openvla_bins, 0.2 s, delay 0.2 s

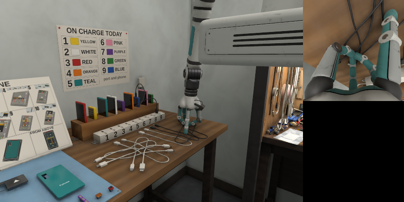R 179 117 994, -4 97 25, -84 -17 52, 0, tips 0 -8 135, 100 -32 140, 5 3 136, -5 4 135, -92 -28 144. Base. Camera 354, -1 -97 -23

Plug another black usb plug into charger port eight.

128 124 128 133 129 123 13 128 128 128 128 128 128 128 128 128 128 128 128 128 128 128 128 128 128
